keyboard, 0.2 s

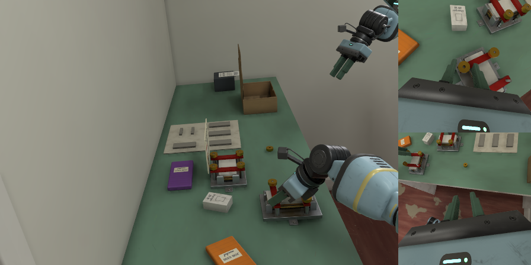R 442 438 1286, -62 76 -19, -30 0 95, 26. L 146 615 840, -52 75 42, 64 1 77, 36. Base. Camera 1506, -5 43 90, 99 11 0

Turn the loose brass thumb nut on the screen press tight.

L> a1 f1 k6 q6 l8
